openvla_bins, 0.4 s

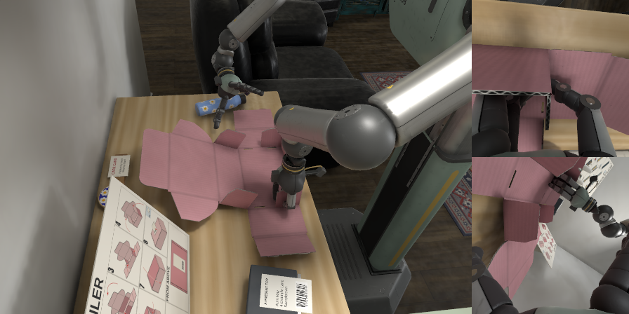R 1 -146 1164, 21 85 -48, 63 -49 -60, 126, tips 0 -102 125, 23 102 129, 0 103 129, -23 102 129. L 144 133 1031, -3 73 69, 11 68 -72, 0, tips 0 3 140, 23 -34 148, 0 -12 146, -23 -31 150. Base. Camera 852, 3 -70 -72

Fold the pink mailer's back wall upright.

120 176 110 105 125 124 255 128 128 128 128 128 128 128 128 128 128 128 128 128 132 131 117 130 127 0 128 128 128 128 121 127 128 128 128 128 117 128 128 128 128
